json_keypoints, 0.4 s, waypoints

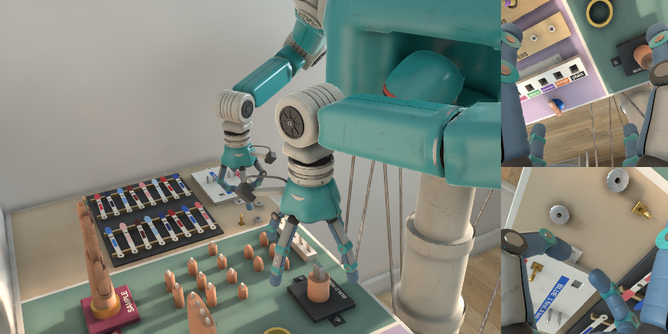R 96 -445 47, -2 2 -100, 83 -56 -2, 25, tips 0 -24 111, 92 0 112, 0 15 111, -95 0 110. L 350 -46 211, 0 0 -100, 0 -100 0, 126, tips 0 73 123, 73 0 123, 0 -73 123, -73 0 123. Base. Camera 817 311 666, -62 -62 -47, -69 72 -4
{"right": {"points": [97.7, -447.9, 166.6, 77.0, -432.8, 47.2, 114.7, -458.1, 46.1], "thumb": [0.0, -23.8, 110.9], "index": [92.4, 0.0, 111.9], "middle": [0.0, 15.0, 111.1], "ring": [-94.6, 0.0, 110.0]}, "left": {"points": [349.7, -46.1, 331.0, 349.6, -119.1, 211.0, 349.6, 27.0, 211.0], "thumb": [0.0, 72.7, 123.1], "index": [72.8, 0.0, 123.1], "middle": [0.0, -72.8, 123.1], "ring": [-72.8, 0.0, 123.1]}, "base": [0.0, 0.0, 0.000]}

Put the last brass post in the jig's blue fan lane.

{"right": {"points": [115.0, -431.1, 161.8, 96.2, -423.4, 42.1, 130.8, -436.3, 41.5], "thumb": [0.0, -13.8, 111.1], "index": [96.1, 0.0, 108.2], "middle": [0.0, 14.0, 111.0], "ring": [-96.6, 0.0, 108.9]}, "left": {"points": [349.6, -46.0, 331.0, 349.5, -119.0, 211.0, 349.4, 27.1, 211.0]}}
